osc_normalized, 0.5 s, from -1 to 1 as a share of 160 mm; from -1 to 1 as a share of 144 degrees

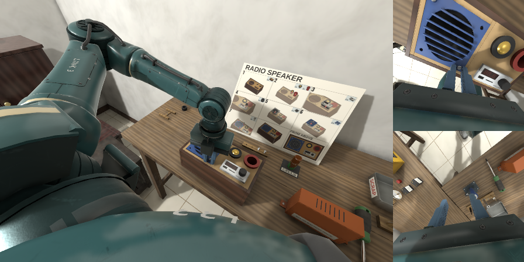R 334 -435 1063, 1 0 -100, 36 93 1, 49. L 340 184 915, 0 -1 -100, 24 -97 1, 13. Base. Head 37 45. Camera 94 49 1320, 56 43 -71, 61 -80 0

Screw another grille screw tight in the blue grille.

[0.000, 0.000, 0.000, 0.000, 0.000, 0.000, 0.11, 0.025, -0.024, 0.000, -0.002, 0.002, 0.441, 0.77, 0.000, 0.000, 0.000, 0.000, 0.000]
